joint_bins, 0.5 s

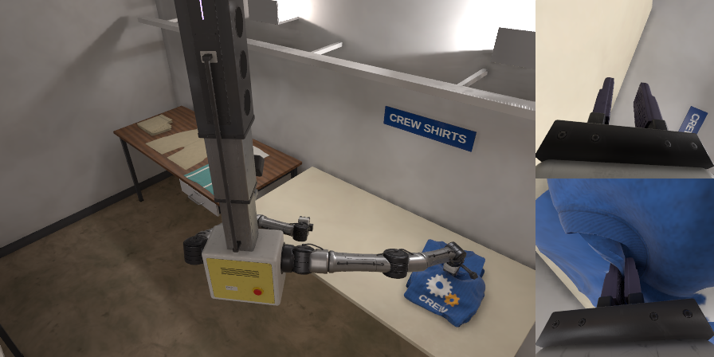R joints 57 87 -79 36 115 -56 -110, 304 -914 83, 29 -21 -93, -75 55 -36, 5. L joints 73 -11 -93 96 8 -104 3, 474 -199 171, 91 -5 -40, 40 -3 91, 30. Torso joints 283. Base. Camera -1114 -381 1529, 81 19 -55, 18 -98 -7

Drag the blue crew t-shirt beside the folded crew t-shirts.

139 116 135 103 120 119 117 109 128 128 128 128 128 128 128 81 128 128 128 128
